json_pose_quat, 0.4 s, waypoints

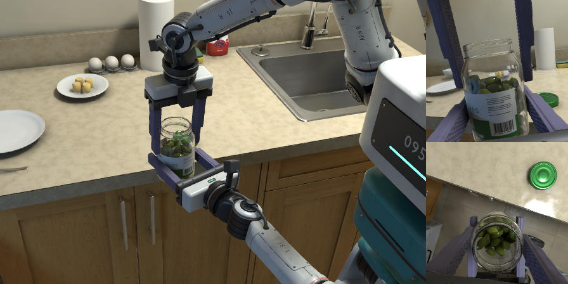R 426 -366 121, 2 -10 -99, -98 -18 0, 83. L 432 -387 77, 31 -95 0, -95 -31 0, 80. Camera 663 462 722, -30 -76 -57, -94 33 5
{"right": {"position": [0.426, -0.366, 0.121], "rotation": [0.033, 0.766, -0.641, 0.039], "gripper": 0.083}, "left": {"position": [0.432, -0.387, 0.077], "rotation": [0.416, 0.571, -0.416, 0.572], "gripper": 0.080}}

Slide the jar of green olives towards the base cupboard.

{"right": {"position": [0.425, -0.366, 0.121], "rotation": [0.033, 0.766, -0.641, 0.040], "gripper": 0.073}, "left": {"position": [0.432, -0.387, 0.078], "gripper": 0.120}}
